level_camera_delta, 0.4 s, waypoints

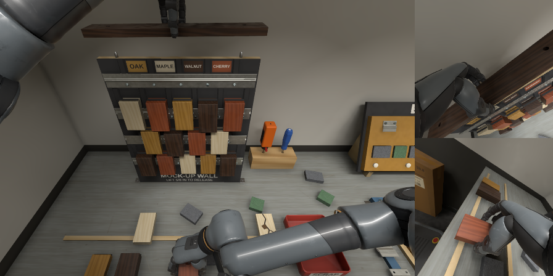R -55 645 184, 0 99 -13, -99 2 14, 33, tips 15 11 123, 26 77 125, 6 44 71, -13 40 63. L -74 98 525, 0 100 0, 0 0 -100, 52, tips 17 -11 123, 27 -80 125, 6 -80 125, -16 -81 121. Base. Head 0 40. Camera 677, 0 64 77, 100 0 0

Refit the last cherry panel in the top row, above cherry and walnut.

R506432513511499505485t503521498i498480496m500500496r500500496 L500499499500500500485t502473495i501515498m499510498r497503500 B500500500
